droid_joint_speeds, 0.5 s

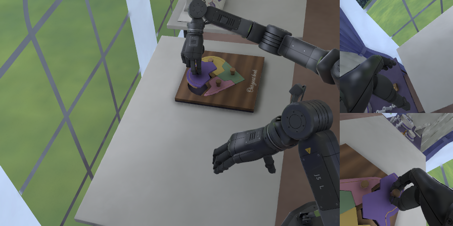R joints 73 62 -30 56 99 -107 -77, 500 -506 894, 1 4 -100, 31 95 4, 9, tips 15 32 125, 24 57 126, 6 56 126, -10 42 58, -22 41 52. L joints 127 39 -67 103 93 -98 47, 459 118 1144, 1 0 -100, -94 34 0, 96, tips 15 12 123, 21 -106 124, 4 -106 125, -13 -107 122, -28 -104 102. Torso joints 175. Base. Camera 602 637 1905, 1 -68 -73, -99 8 -9

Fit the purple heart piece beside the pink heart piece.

[-0.03, -0.05, -0.03, -0.16, -0.04, -0.05, -0.29, 1.00, 0.000, 0.000, 0.000, 0.000, 0.000, 0.000, 0.000, 0.000, 0.000, 0.000, 0.000, 0.000, 0.000, 0.000, 0.000, 0.00, 0.00, 0.00, 0.00, 0.00, 0.00, 0.00, 0.00, 0.000, 0.000, 0.000, 0.000, 0.000, 0.000, 0.000, 0.000, 0.000, 0.000, 0.000, 0.000, 0.000, 0.000, 0.000, 0.000, 0.000, 0.000, 0.000]
